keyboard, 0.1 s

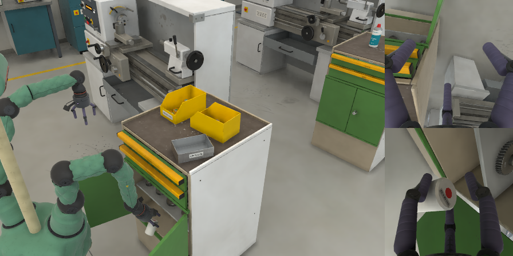R -217 1445 1266, 39 87 32, 53 -49 69, 57. L -583 967 1551, 0 100 0, -98 0 19, 102. Camera 1707, -1 55 83, 100 1 0

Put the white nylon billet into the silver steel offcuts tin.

R> a3 r17 s4 k1 q1 j1 x39
